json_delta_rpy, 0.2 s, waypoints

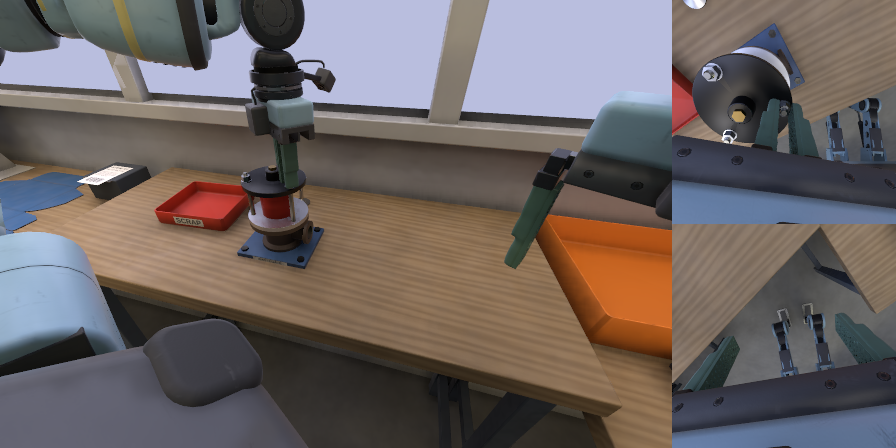R 431 17 207, 0 0 -100, 0 -100 0, 110. L 425 400 165, 0 0 -100, -23 -97 0, 12. Camera 202 62 357, 57 58 -58, 71 -70 0

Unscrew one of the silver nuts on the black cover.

{"right": {"position": {"x": 0.5, "y": 0.2, "z": -0.1}}, "left": {"position": {"x": 0.7, "y": 0.8, "z": -1.0}, "rotation": {"roll": 0.0, "pitch": 0.0, "yaw": 29.5}, "grip": 0.00}}
